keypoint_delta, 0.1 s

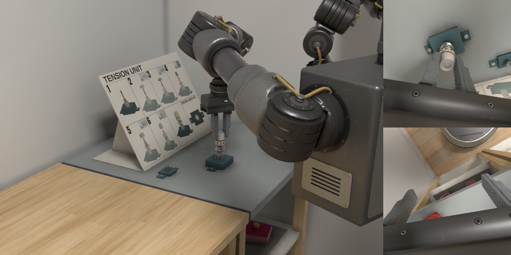R 346 446 1336, 14 99 -2, -73 9 -67, 110. L 87 539 1488, 0 100 0, -90 0 -44, 24. Camera 637, 0 33 94, 100 -1 0

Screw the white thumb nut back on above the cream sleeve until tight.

R500500500 L500500501520500519480500480
